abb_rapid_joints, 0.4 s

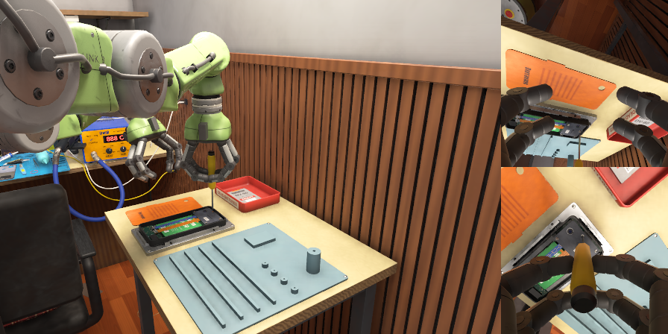R joints -37 26 43 28 139 120 -137, 524 133 928, 0 0 -100, 69 -73 0, 11, tips 19 -14 130, 18 13 131, -18 6 130, -18 -6 130. L joints 30 11 23 72 148 146 -67, 506 323 895, 9 -42 -90, 98 22 0, 60, tips 18 38 138, 18 -38 139, -18 -39 139, -18 38 139. Torso joints 770. Base. Camera 116 -478 1218, 61 72 -34, 76 -65 0
T_ROB_R: MoveAbsJ [-36.7,25.6,43.5,28.2,139.1,119.8,-137.4], vmax, fine, tool0;
T_ROB_R: g_MoveTo 10.9;
T_ROB_R: Set_thumb [18.7,-14.3,130.3];
T_ROB_R: Set_index [18.4,12.7,130.7];
T_ROB_R: Set_middle [-18.4,6.0,129.7];
T_ROB_R: Set_ring [-18.4,-5.6,129.7];
T_ROB_L: MoveAbsJ [29.8,11.2,23.2,71.8,147.6,145.9,-67.3], vmax, fine, tool0;
T_ROB_L: g_MoveTo 60.3;
T_ROB_L: Set_thumb [18.2,37.8,138.1];
T_ROB_L: Set_index [18.4,-38.5,138.8];
T_ROB_L: Set_middle [-18.4,-38.7,138.9];
T_ROB_L: Set_ring [-18.4,38.3,138.8];
Set_torso [770.3];
Set_base [0.0,0.0,0.0];

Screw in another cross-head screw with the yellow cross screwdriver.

T_ROB_R: MoveAbsJ [-36.8,25.7,42.5,28.6,139.6,119.0,-135.5], vmax, fine, tool0;
T_ROB_R: g_MoveTo 0.0;
T_ROB_R: Set_thumb [18.6,-5.3,125.3];
T_ROB_R: Set_index [18.4,-0.3,123.7];
T_ROB_R: Set_middle [-18.4,-5.4,122.2];
T_ROB_R: Set_ring [-18.4,5.8,122.2];
T_ROB_L: Set_thumb [18.2,37.7,138.2];
T_ROB_L: Set_index [18.4,-38.9,138.5];
T_ROB_L: Set_middle [-18.4,-38.8,139.1];
T_ROB_L: Set_ring [-18.4,38.6,139.0];
Set_base [-0.1,-0.1,0.0];
